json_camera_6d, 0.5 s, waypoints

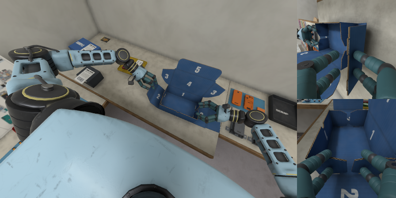R 298 66 573, -81 -11 57, 41 -81 42, 50, tips 19 -33 132, 19 33 131, -19 33 131, -19 -34 131. L 21 -78 582, 69 58 42, -59 11 80, 23, tips 19 19 131, 19 -20 131, -19 -20 131, -19 21 131. Base. Head 29 63. Camera 600, 0 -46 -89
{"right": {"position": [0.298, 0.066, 0.573], "rotation": [-0.419, -0.571, -0.705, 0.408, -0.813, 0.416], "gripper": 0.050, "thumb": [0.019, -0.033, 0.132], "index": [0.019, 0.033, 0.131], "middle": [-0.019, 0.033, 0.131], "ring": [-0.019, -0.034, 0.131]}, "left": {"position": [0.021, -0.078, 0.582], "rotation": [-0.420, 0.804, -0.421, -0.587, 0.113, 0.802], "gripper": 0.023, "thumb": [0.019, 0.019, 0.131], "index": [0.019, -0.020, 0.131], "middle": [-0.019, -0.020, 0.131], "ring": [-0.019, 0.021, 0.131]}, "base": [0.000, 0.000, 0.000], "head": [0.499, 1.098]}

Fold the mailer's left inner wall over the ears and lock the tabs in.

{"right": {"position": [0.298, 0.070, 0.582], "rotation": [-0.414, -0.598, -0.686, 0.414, -0.795, 0.443], "gripper": 0.072, "thumb": [0.018, -0.035, 0.131], "index": [0.019, 0.053, 0.130], "middle": [-0.019, 0.031, 0.131], "ring": [-0.019, -0.038, 0.132]}, "left": {"position": [0.096, -0.060, 0.544], "rotation": [-0.413, 0.809, -0.418, -0.588, 0.114, 0.801], "gripper": 0.024, "thumb": [0.019, 0.019, 0.132], "index": [0.019, -0.020, 0.132], "middle": [-0.019, -0.020, 0.131], "ring": [-0.019, 0.019, 0.131]}, "base": [0.000, 0.000, 0.000], "head": [0.499, 1.097]}
